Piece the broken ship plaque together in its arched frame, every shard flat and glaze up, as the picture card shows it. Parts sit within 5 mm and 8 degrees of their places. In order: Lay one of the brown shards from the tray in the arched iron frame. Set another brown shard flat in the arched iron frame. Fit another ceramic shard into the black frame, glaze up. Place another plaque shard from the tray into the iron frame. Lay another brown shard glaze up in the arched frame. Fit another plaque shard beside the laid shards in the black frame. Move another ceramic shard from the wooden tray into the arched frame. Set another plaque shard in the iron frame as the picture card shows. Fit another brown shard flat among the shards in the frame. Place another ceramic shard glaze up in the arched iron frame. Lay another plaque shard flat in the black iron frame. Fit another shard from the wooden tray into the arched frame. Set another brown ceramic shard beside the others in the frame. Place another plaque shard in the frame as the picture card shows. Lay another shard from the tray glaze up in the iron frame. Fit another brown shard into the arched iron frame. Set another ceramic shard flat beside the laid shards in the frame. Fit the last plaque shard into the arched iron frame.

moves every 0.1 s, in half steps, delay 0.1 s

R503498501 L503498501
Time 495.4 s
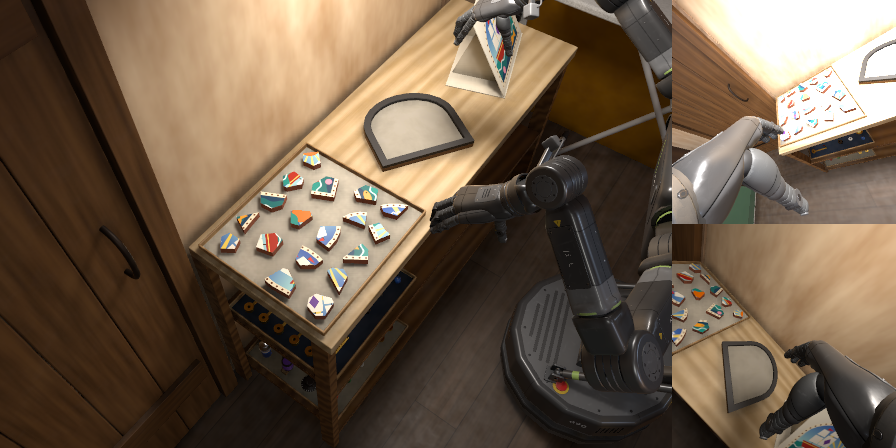C555 R581732530500600500408500538096t515488623i521606624m504606625r487607622l472604602e660719565 L559735408500600500592500462096t515512623i521394624m504394625r487393622l472396602e610734344

R504488501 L504488501e491504505
R508470499501500502500e501484496 L508472499501500502500e481504513
R508454499e504470492 L508454499e477494519
R506450500e505462490 L506450500e475488526
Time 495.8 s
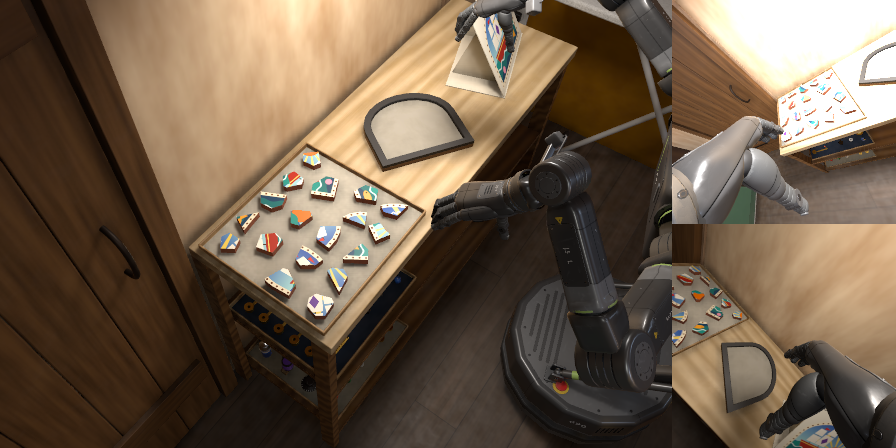C555 R581728530499600500408499538096t515488623i521606624m504606625r487607622l472604602e660717564 L559731408499600501592501462096t515512623i521394624m504394625r487393622l472396602e608735345

R503458501e502462489 L503456501e474488528
R497474503e501472491 L497470503e478498529
R495492504499500498500e499488496 L495490504497500499500e478510527
Le485512518
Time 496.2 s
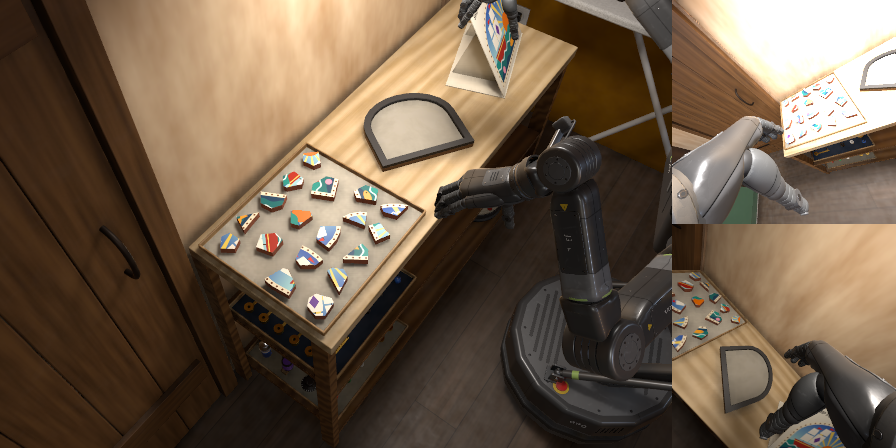C555 R581721529500600500408500538096t515488623i521606624m504606625r487607622l472604602e661709562 L559724408499600501592501462096t515512623i521394624m504394625r487393622l472396602e603733350

hold
hold
hold
R504496501 E499500
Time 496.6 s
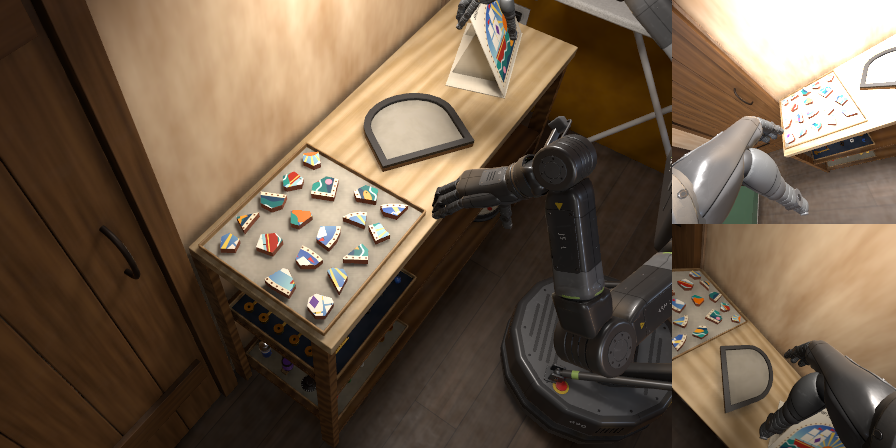C555 R581721530500600500408500538096t515488623i521606624m504606625r487607622l472604602e661709562 L559724408500600500592500462096t515512623i521394624m504394625r487393622l472396602e602735352

E483506
E454516
E421527
E398535
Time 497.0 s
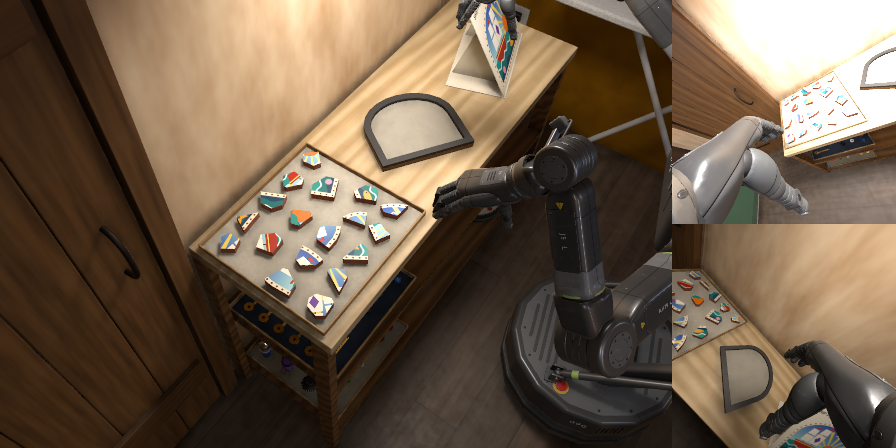C555 R581721530500600500408500538096t515488623i521606624m504606625r487607622l472604602e661709562 L559724408500600500592500462096t515512623i521394624m504394625r487393622l472396602e602734352

E393536
R504498502 E410530
E442519
hold
